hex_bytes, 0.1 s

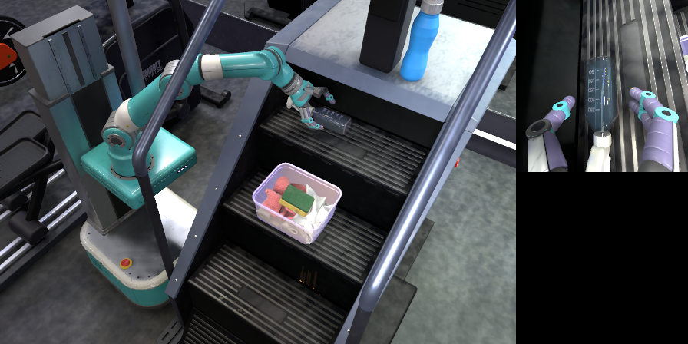R 186 858 992, 71 71 -5, -50 44 -75, 72, tips 0 -44 122, 10 42 123, -10 43 123. Camera 1252, 0 74 67, 100 0 0

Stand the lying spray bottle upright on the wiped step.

7E07F58307E77FC7DE513800800800800800800800800800
